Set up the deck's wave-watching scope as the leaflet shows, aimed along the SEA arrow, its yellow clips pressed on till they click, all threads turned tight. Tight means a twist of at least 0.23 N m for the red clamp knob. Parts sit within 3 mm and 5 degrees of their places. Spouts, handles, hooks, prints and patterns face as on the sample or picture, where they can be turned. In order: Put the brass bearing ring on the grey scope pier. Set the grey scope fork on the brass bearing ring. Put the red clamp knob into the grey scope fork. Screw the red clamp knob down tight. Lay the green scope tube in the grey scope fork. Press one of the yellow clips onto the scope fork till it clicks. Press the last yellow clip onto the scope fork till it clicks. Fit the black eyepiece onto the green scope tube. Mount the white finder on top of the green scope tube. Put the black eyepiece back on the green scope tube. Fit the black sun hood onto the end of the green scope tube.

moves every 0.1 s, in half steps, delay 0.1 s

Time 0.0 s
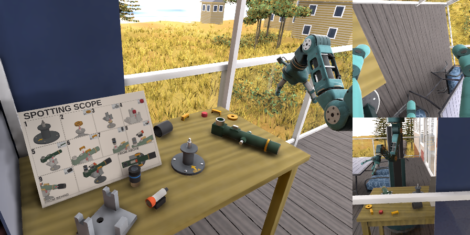C527 R635583484552572545585458468148t500416653i573542653m427542653e625572398

hold
B504500503
B516500512
B531501524
R491504506 B544501534
B554502540
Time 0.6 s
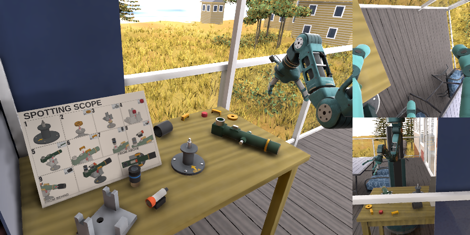C527 R620582490549572549587459474148t500416653i573542653m427542653e613572404

R489504506 B559502544
B559502545
B553502540
B543502533
B530501523
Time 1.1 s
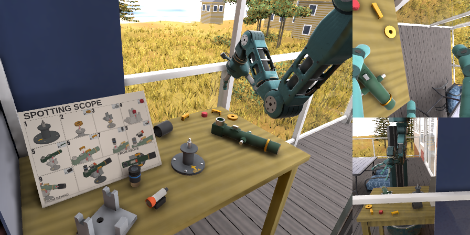C527 R573583503542572555590458487148t500416653i573542653m427542653e582572417

B515501510
R510496498 B507500497
B509500482
B519500467
R498502502 B529499453
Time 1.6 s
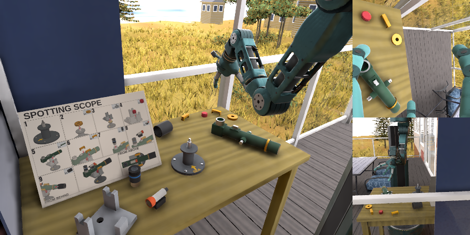C527 R573582507543572554590459485148t500416653i573542653m427542653e577572422

B537498440
B542498431
B545497428
R506500501 B546497425
B545497427
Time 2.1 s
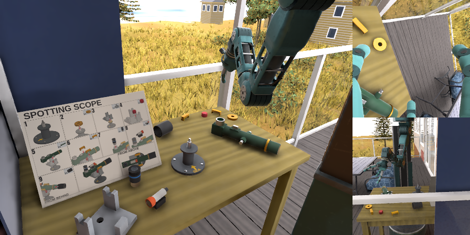C527 R587583525555572542583458463148t500416653i573542653m427542653e572572441

B542497433
B536498441
B529499453
B521499468
R503498493 B512500482
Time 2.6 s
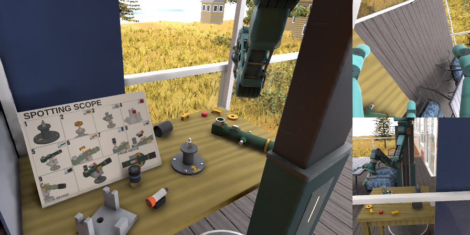C527 R603583537562572530574458448148t500416653i573542653m427542653e571572457

R501498494
R497496496
hold
hold
R500502502
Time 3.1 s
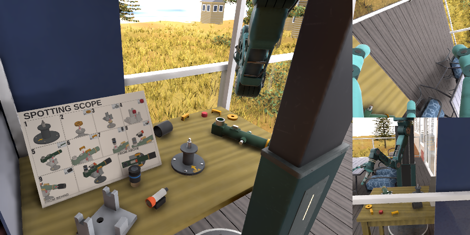C527 R604582537562572530574458447148t500416653i573542653m427542653e571572458

R500502502
hold
hold
R498506500498486490500t500503500i498499500m502499500
R494512503495472483500t500508500i493496500m507496500
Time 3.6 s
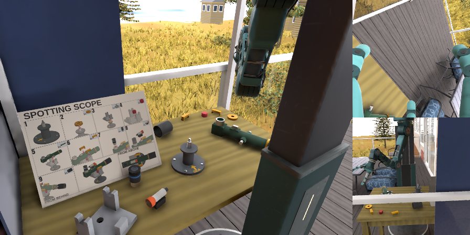C527 R604583537563571532574456450148t500417653i572542653m428542653e571572457

R492516503495466479500t500512500i490494500m510494500
R494518503495466479500t500510500i490495500m510495500
R496518503493466479500t500508500i491495500m509495500
R496518503493466481500t500505500i491495500m509495500
R494518503493466481500t500505500i491495500m509495500
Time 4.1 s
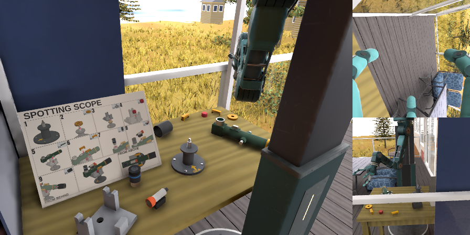C527 R602587539563561548576439477118t500432653i558533653m442533653e569575451

R494518501493468481500t500506500i491495500m509495500
R496518503493466481500t500507500i491495500m509495500
R496518503493466481500t500508500i490494500m510494500
R496518503493466481500t500508500i490494500m510494500
R496516503495466479500t500508500i496498500m504498500
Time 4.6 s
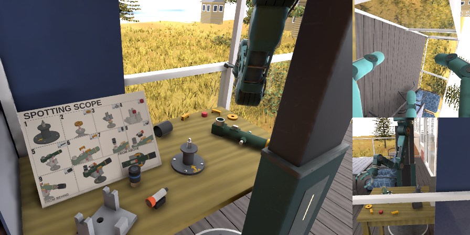C527 R601592540556554563567425504089t500442653i544525653m456525653e569576446

R496516503495466479500t500508500i496498500m504498500
R495514505495466481500t500508500
R495514505493466481500t500500499i497498499m503498499
R494516503493468479500t500505499i490494498m510494498
R494516503495468479500t500501500i499499500m501499500
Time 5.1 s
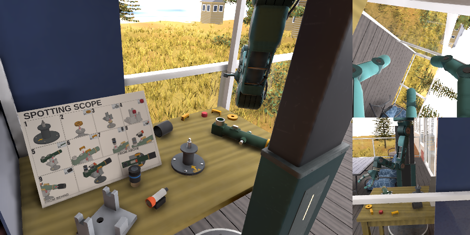C527 R599596541544548576546416527075t500450652i538522652m462522652e569577442

R492514503495466479500t500508499i494496499m506496499
R492514503495466481500t500502501i505503501m495503501
R492514503493466481500t500501500
R492514503493468479500
R494514503495468479500
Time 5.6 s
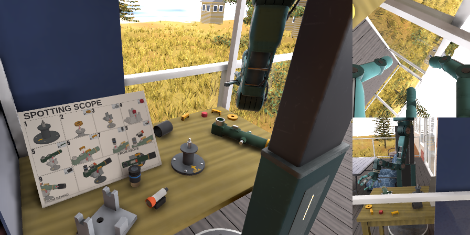C527 R597599542529546584522411541073t500455652i539522653m461522653e569578440

R494516501495466479500
R494516501493466479500
R492516501493468479500
R492514501495468479500
R494514501493466479500
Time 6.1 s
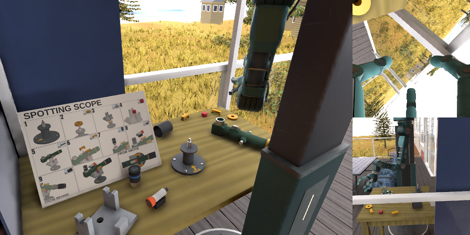C527 R595604543510547588487413548075t500454652i540523653m460523653e569578439

R496516501493466479500
R496514501493468479500
R496514499493468479500
R496514499493466479500
R498516500493466479500
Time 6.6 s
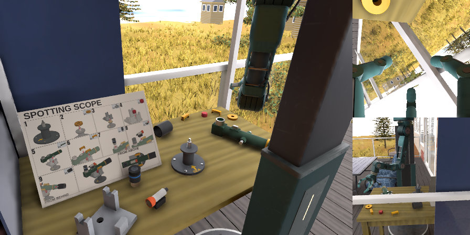C527 R593608543495552585459421546075t500454652i540523653m460523653e570578440

R498516500493468479500
R498514500493468479500
R498512500493466481500
R500512500493466481500
R498514500493468479500
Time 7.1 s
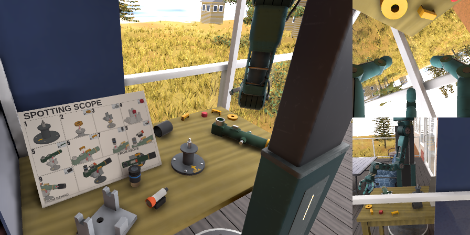C527 R592612543478561576431435532075t500454652i540523653m460523653e571577443

R498514502493468479500
R496512503493466481500
R498510502493466481500
R498512500493466481500
R496512503493466481500
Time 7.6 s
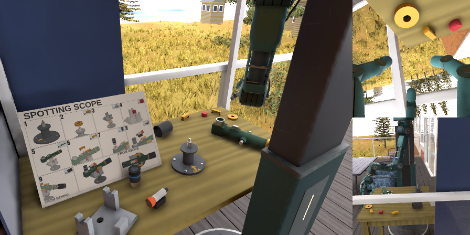C527 R591615543469570565415450514075t500454652i540523653m460523653e573576446

R496510503493466479500
R496510501493466479500
R494510501493466481500
R494510503493466481500
R494512503493466481500
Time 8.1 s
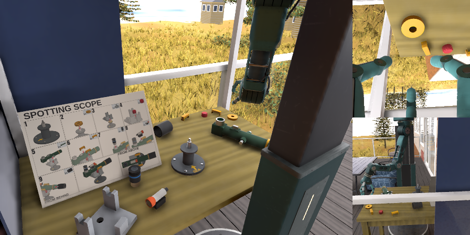C527 R590619543465581547406468485075t500454652i540523653m460523653e574574451

R494512501493468481500
R494510501493468481500
R494512501491466481500
R494512501491466481500
R496512501493466481500
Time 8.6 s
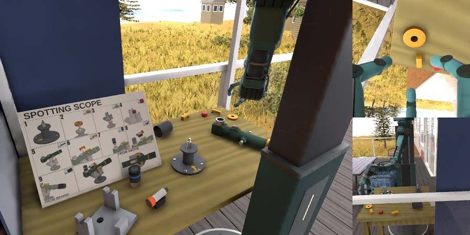C527 R589622543468590530411482458075t500454652i540523653m460523653e573573455

R496512499493466479500
R494512499491468479500
R494510501491468479500
R496510501493468481500
R496512501493468481500
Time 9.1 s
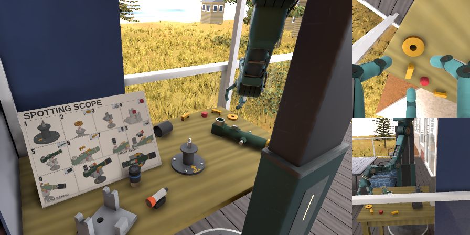C527 R588625542478596515424493436075t500454652i540523653m460523653e573572457

R496514501491468479500
R498514502491466479500
R498514502493470481500
R498508500496482486500
hold
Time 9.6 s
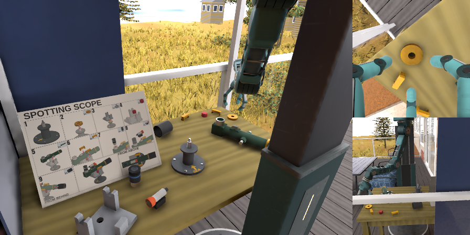C527 R588629542494600503445499417075t500454652i540523653m460523653e571570460

hold
hold
R500522500497488494500
R498538500494480487500
R498530500496484490500
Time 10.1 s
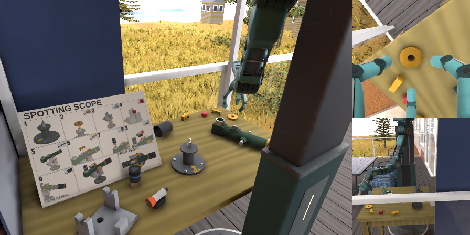C527 R588633542498600500451500413075t500454652i540523653m460523653e570570461

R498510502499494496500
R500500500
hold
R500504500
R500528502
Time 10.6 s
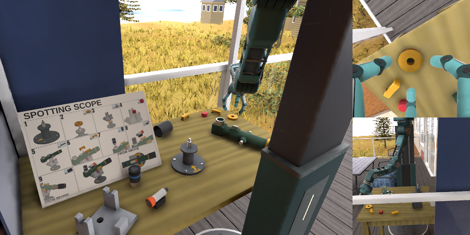C527 R587635542500600500454500411075t500454652i540523653m460523653e570570462

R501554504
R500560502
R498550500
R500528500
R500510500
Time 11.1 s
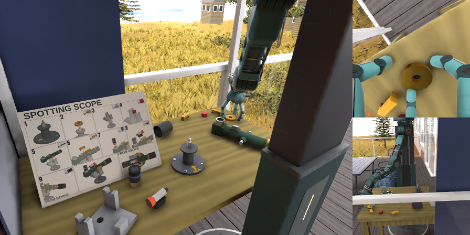C527 R587647543500600500454500411076t500454652i540523653m459523653e570568465

hold
hold
R499484496m501499500
R494468491
R476466476
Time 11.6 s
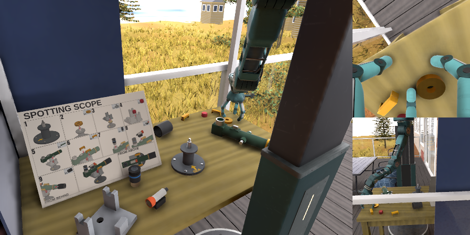C527 R587645542500600500454500411076t500454652i540523653m460523653e570568465

R459478456
R458492450
R463506457
R478526477
R493538493
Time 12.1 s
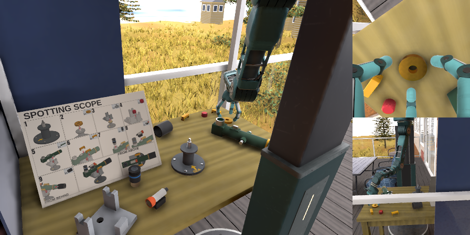C527 R578643532500600500454501411076t500454652i540523653m460523653e566574451

R500528502
hold
R500500500
hold
Rt500502500i497499500m502499500
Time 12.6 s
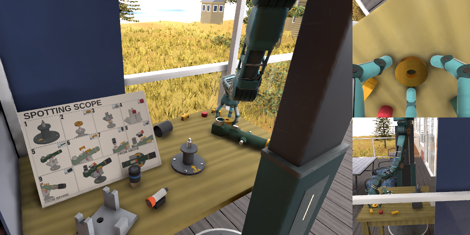C527 R578647532500600500454500411075t500454652i540523653m460523653e566574452

Rt500508500i493496500m507496500
Rt500512500i489494500m510494500
Rt500512500i489494500m511494500
Rt500512500i489494500m511494500
Rt500499500i489494500
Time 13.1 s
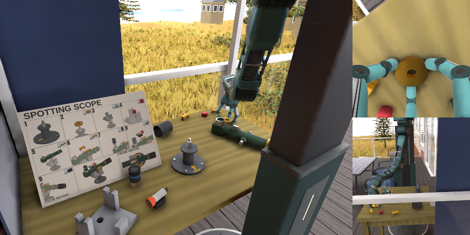C527 R578647532500600500454500411053t500466653i530517653m470518653e566574452

Rt500505498i493496497m507496497
Rt500511495i486492493m515492493
Rt500517494i481489490m520488490
Rm519489492
Rt500514495
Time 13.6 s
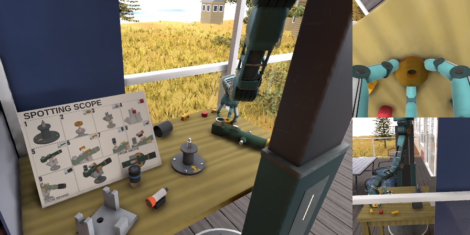C527 R578647532500600500454500411049t500468652i529517652m471517652e566574452

hold
hold
R500460500
R500428500
R500442500
R500478498
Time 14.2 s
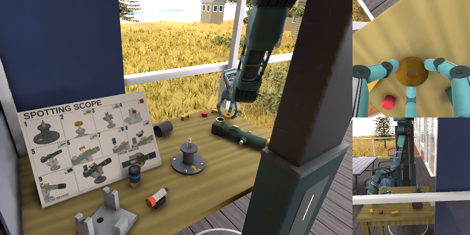C527 R578637532500600500454500411049t500468652i529517652m471517652e566575450

R500496500
hold
hold
hold
R476468488500496500500
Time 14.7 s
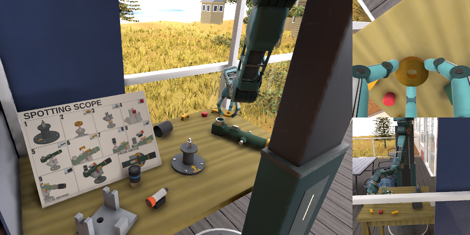C527 R578637532500600500454500411049t500468652i529517652m471517652e566575451

R449438474500492498500
R429434461499488496500
R421444450499486496500
R420454442500484498500
R423458435498482498500
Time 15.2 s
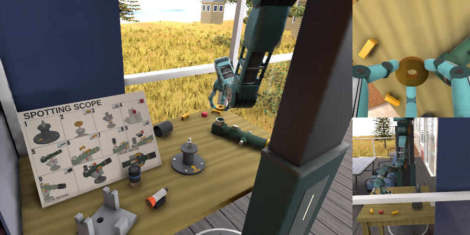C527 R560622522503600501464502407049t500468652i529517652m471517652e562578441

R428462430498482498500
R431464424500482498500
R436470417500480500500
R441474412498480500500
R445482408498482500500
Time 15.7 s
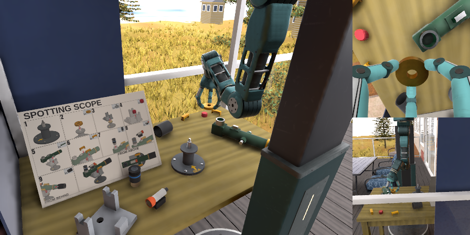C527 R543613501504600501481502402049t500468652i529517652m471517652e562580427

R450486405498482500500
R456492402496482503500
R460494399496482503500
R462494399496482503500
R465494398496480503500
